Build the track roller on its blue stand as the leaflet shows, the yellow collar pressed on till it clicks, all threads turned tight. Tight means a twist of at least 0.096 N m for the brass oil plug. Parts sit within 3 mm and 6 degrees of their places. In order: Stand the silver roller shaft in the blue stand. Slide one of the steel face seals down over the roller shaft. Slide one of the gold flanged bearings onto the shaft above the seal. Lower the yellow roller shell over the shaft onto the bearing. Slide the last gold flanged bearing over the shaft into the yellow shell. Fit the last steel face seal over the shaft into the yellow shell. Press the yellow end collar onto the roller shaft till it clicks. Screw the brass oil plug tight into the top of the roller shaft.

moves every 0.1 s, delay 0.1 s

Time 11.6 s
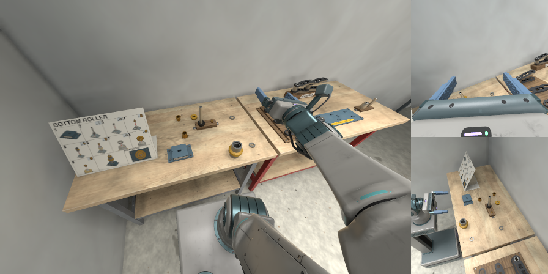C548 R562565359490507599597521508110e529530229

hold
B495500500
B484500500
B474500500
B473500500
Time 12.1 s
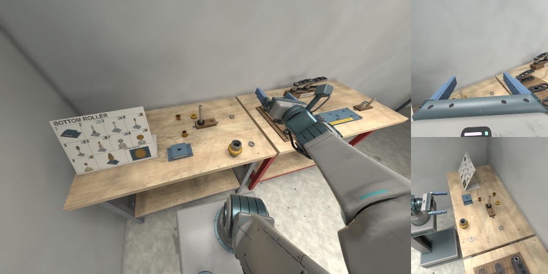C549 R562566359490507599597521508110e529530229

B483500500
hold
hold
hold
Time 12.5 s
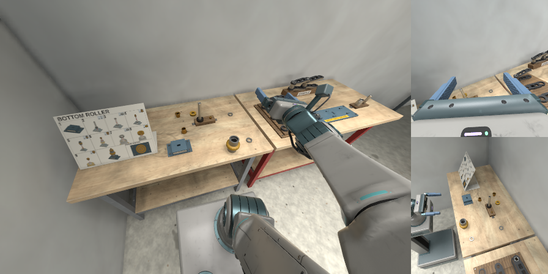C548 R562565359490507599597521508110e529530228

hold
hold
hold
R494507507498497499500
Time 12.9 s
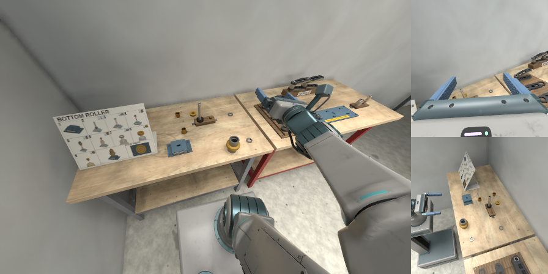C548 R562565359490507599597521508110e529530229

R486515516496494498493
R479524527494491497500
R473529532493489496493
R469533535492487495500
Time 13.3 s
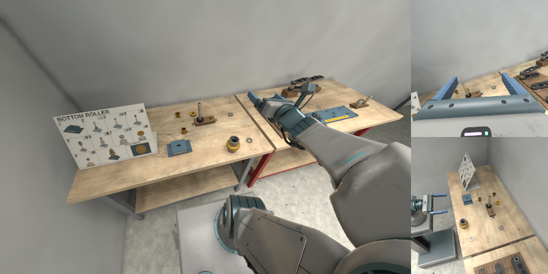C548 R556573367481514597597518517098e532526237

R468534536492487495495
R469534536492487495500
R470534536492487494495
R469534535492487493500
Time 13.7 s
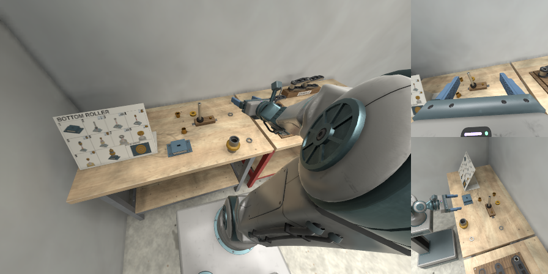C548 R542587383464527589593514533088e535520261

R470535534493487493495
R471536533493488494500
R472537533494489494496
R473539532494489493500
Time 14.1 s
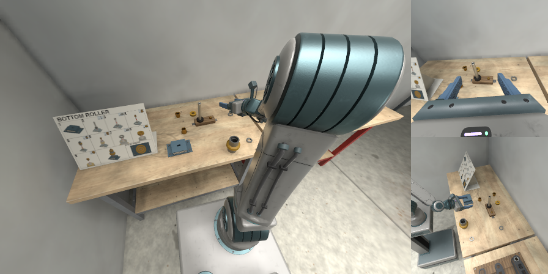C548 R529603398452540578587509549079e534521287

R473540531495489493496
R475541530495489493500
R476542529495490493496
R477543527496491493500
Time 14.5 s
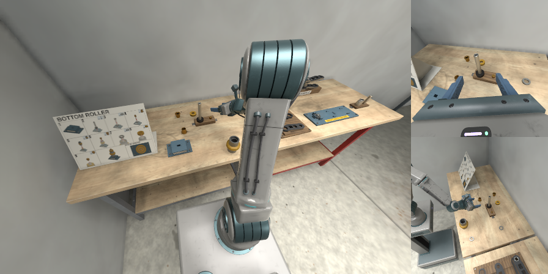C548 R518620411445552565578505562071e530528310

R478545526497491494497
R480546525497492494500
R481545524497492494500
R485536518498494495500
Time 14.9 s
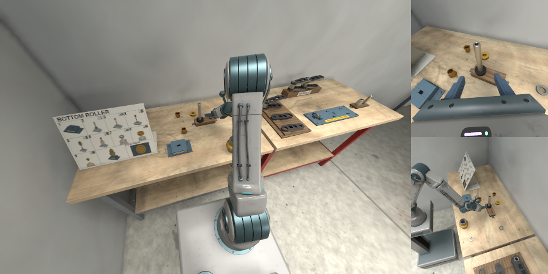C548 R509640422442560555570502572068e526539330

R490526512499496497500
R495514506500498498500
R498507503500499499497
R499502502500500500497
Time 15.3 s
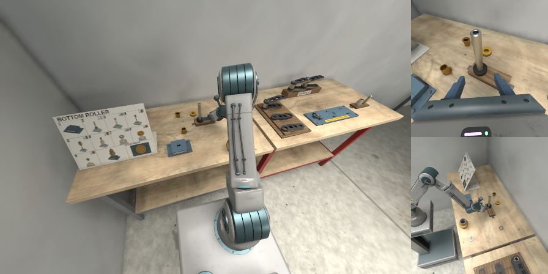C548 R505650427442564550565500576065e523548340

hold
hold
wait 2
R492506507
R483511516500500500494
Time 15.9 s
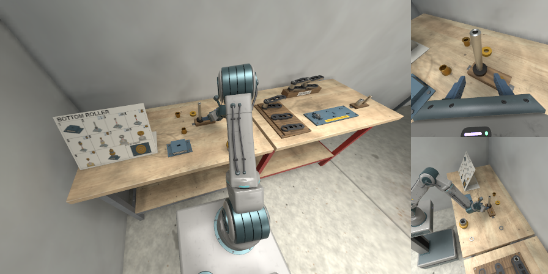C548 R505650428442564551566500576065e523549341

R477514521e486517514
R477511521500500500491
R479508518
R482505515
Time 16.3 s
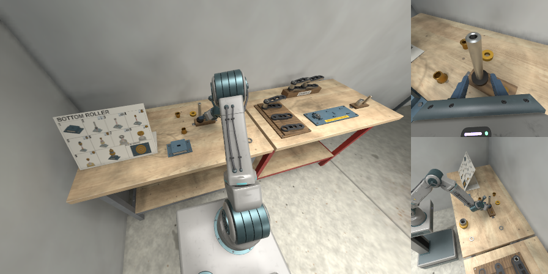C548 R497655436442564550565500576050e519555345

R490502509
hold
R500499500
R500500499500500500484
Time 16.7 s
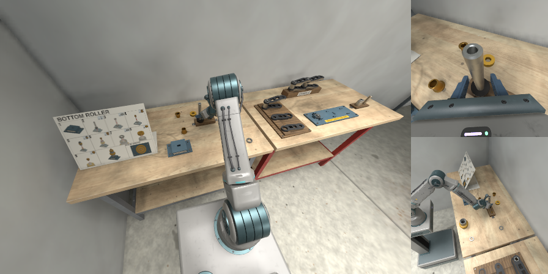C548 R492656440442564550565500576050e517558347

hold
R500500500
hold
R500500500500500500466
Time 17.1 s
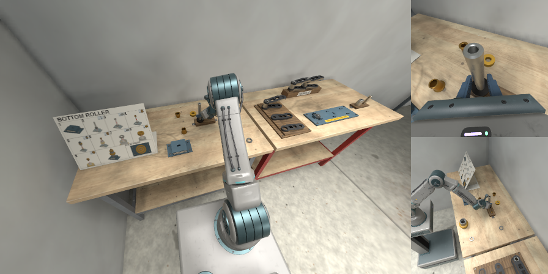C548 R492656440442564550565500576034e517558347

hold
hold
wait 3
R500489500
R500477500
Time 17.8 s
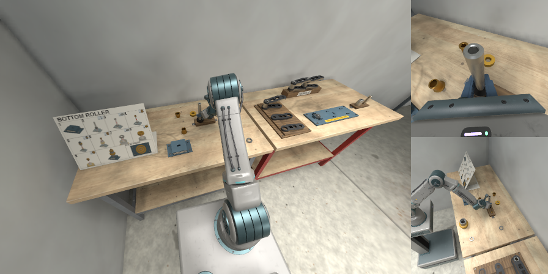C548 R492656440442564550565500576021e517558347

R498466497
R496464491
R488474475
R480487459
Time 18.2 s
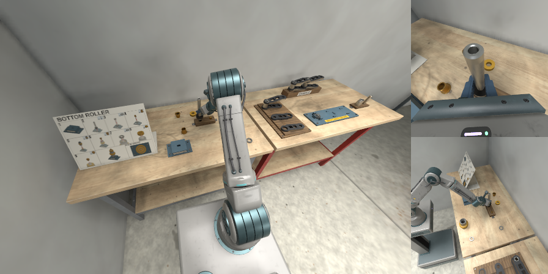C548 R491646438442564550565500576021e517551341

R474496449500499500500
R474498448e490479472
R474499449500499500500e490482472
R474499449
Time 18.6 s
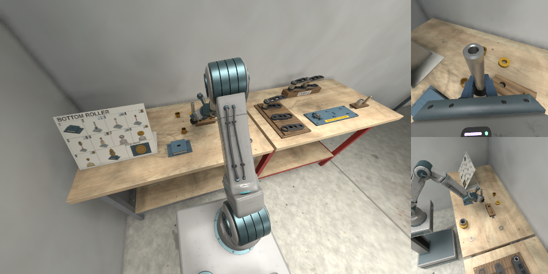C548 R481643419442564550565500576021e514541329

R474500449500499500500
R475499449
R475500449
R476500451500499500500
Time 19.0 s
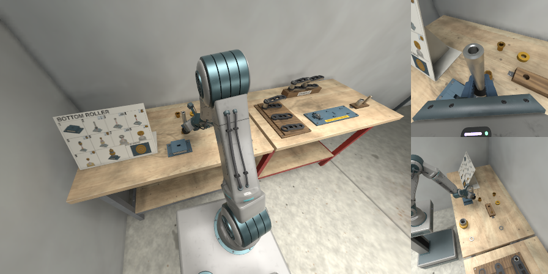C548 R470643398442564550565500576021e510534317

R482505463
R488508476
R494507488
R497503494
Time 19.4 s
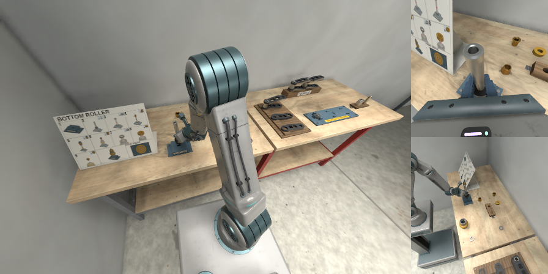C548 R461645382441564550564499577021e506531310

hold
hold
hold
hold
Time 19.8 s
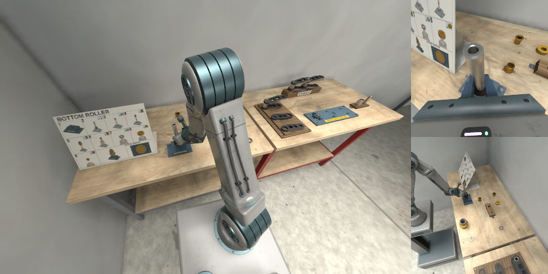C548 R460647380441564549564500577021e505532310

hold
R498500503
R496503505
R497505504
R499504502
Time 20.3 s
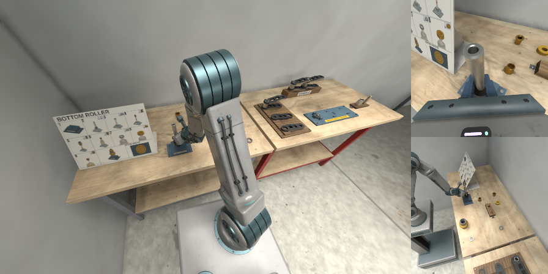C548 R459648382441564549564500577021e504532312

R501503500
R501503500
hold
hold
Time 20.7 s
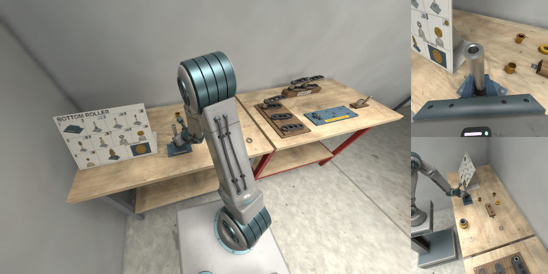C548 R459650382441564549564500577021e503534314

R501498500
hold
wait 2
R500505499
R500511499
